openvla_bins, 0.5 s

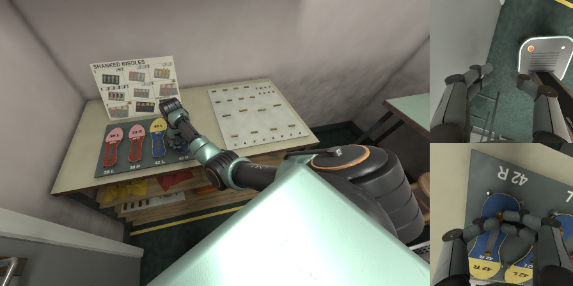R -168 12 807, 0 61 79, -84 43 -33, 4, tips 0 -12 130, 12 10 131, -12 7 130. L -326 549 508, -9 68 72, 86 -31 40, 30, tips 0 24 145, 12 -23 147, -12 -23 147. Base. Head -36 52. Camera 1512, 0 -61 -79

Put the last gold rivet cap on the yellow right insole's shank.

128 128 128 128 128 128 25 128 124 128 128 132 128 128 133 128 128 128 128 128 128 128 61 128 128 128 128 128 128 128 128 128 128 128 128 128 128
